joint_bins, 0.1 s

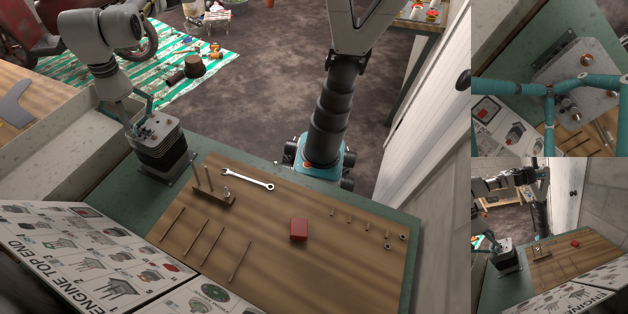R joints 71 76 -61 100 85 -98 -75, 523 -533 150, 1 -1 -100, -13 99 -1, 10, tips 0 -11 166, 10 6 167, -10 5 167. Torso joints 316. Base. Camera 905 -74 662, -57 -25 -78, -32 94 -7

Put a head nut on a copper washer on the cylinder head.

128 128 128 127 128 127 128 15 128 126 129 129 128 128 127 128 128 128 128 128 128
